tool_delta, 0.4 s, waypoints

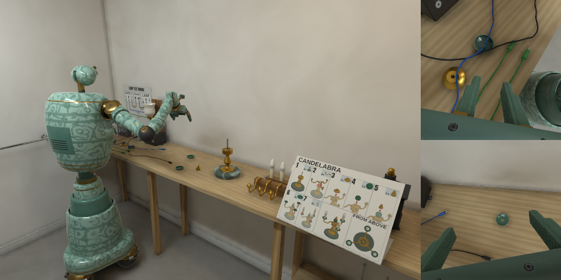R -195 420 1765, 21 77 60, 94 1 -34, 110. L -771 599 2065, 56 82 -15, -27 1 -96, 31. Base. Camera 726, 0 31 95, 100 1 0

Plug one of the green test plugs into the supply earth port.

R500500500 L533569560479500530500 B500500500
